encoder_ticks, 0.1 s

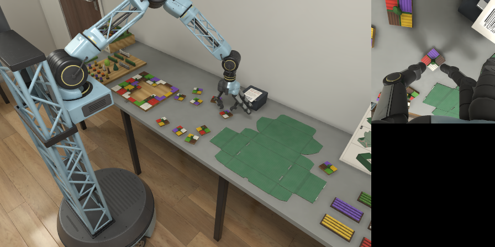R joints 7 60 -37 90 46 46 0, 693 -374 63, 0 0 -100, 47 -88 0, 34, tips 0 -29 176, 30 123 159, 0 28 178, -30 123 159. Torso joints 577. Base. Camera -286 -1078 999, 51 54 -66, 71 -70 -2
2122,2729,1631,3072,2571,2574,2044,34,0,-29,176,30,123,159,0,28,178,-30,123,159,577,0,0,2048

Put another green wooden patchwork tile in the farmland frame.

2124,2734,1634,3070,2572,2571,2043,29,0,-25,176,30,125,157,0,24,178,-30,125,157,577,0,0,2048
